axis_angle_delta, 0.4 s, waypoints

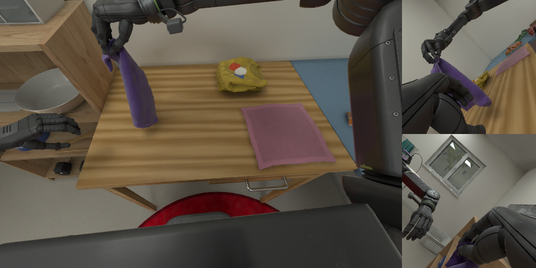R 481 164 1079, -7 56 -82, -10 82 57, 0, tips 14 33 105, 19 43 106, 2 40 105, -11 38 102, -24 39 92. L 361 308 921, 26 -50 -82, -37 74 -57, 40, tips 13 -13 104, 18 -66 105, 4 -66 105, -10 -66 102, -23 -68 92. Base. Head -6 57. Camera 122 -5 1265, 54 -6 -84, -10 -100 0

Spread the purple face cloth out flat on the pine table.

right position: 0.0 -1.6 -3.5; rotation: -0.04 0.02 -1.00 2.0; thumb: 0.2 2.5 -1.2; index: -0.3 -1.5 -0.7; middle: 0.2 -0.7 -0.4; ring: 0.0 0.0 0.0; little: 0.0 0.0 0.0
left position: 0.0 0.4 0.0; gripper: 4.0; thumb: 0.0 0.0 0.0; index: 0.0 0.0 0.0; middle: 0.0 0.0 0.0; ring: 0.0 0.0 0.0; little: 0.0 0.0 0.0
base: 0.0 0.0 0.0
head: 0.0 -0.1
